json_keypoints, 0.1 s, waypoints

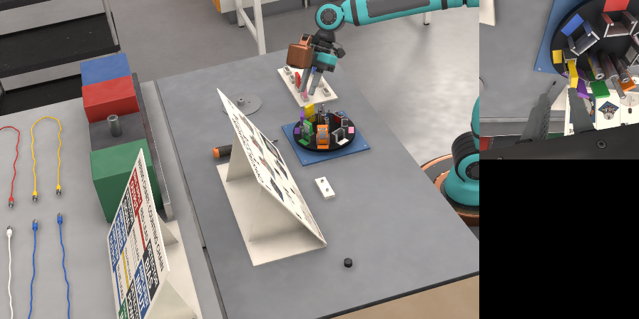R 605 43 988, 38 42 -83, -74 67 0, 25. Camera 631 1679 2041, 10 -78 -62, -99 -3 -12
{"arm": {"points": [559.7, -7.6, 1086.8, 621.6, 27.7, 987.7, 588.2, 57.7, 987.7]}}

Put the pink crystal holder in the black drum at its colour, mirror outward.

{"arm": {"points": [585.3, -62.0, 1089.5, 628.8, -7.2, 989.5, 586.7, 8.1, 989.5]}}
